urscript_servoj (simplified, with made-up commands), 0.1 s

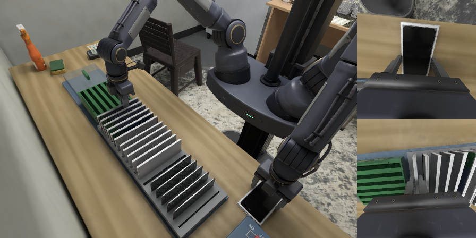R joints 13 43 14 82 -34 60 15, 545 -265 893, 0 1 -100, 0 100 1, 11. L joints -8 35 -28 119 -9 24 -7, 384 286 820, 0 0 -100, 1 100 0, 79. Torso joints 508. Base. Camera 777 316 1449, -45 -52 -73, -77 64 2
right: servoj([0.2348, 0.7443, 0.2372, 1.4303, -0.5927, 1.0437, 0.2650])
right: rq_move(230)
left: servoj([-0.1351, 0.6118, -0.4828, 2.0685, -0.1628, 0.4270, -0.1201])
left: rq_move(71)
set_torso([0.508])
set_base([0.000, 0.000, 0.0000])

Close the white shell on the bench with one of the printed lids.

right: rq_move(255)
left: servoj([-0.1330, 0.6132, -0.4820, 2.0688, -0.1627, 0.4247, -0.1213])
left: rq_move(52)
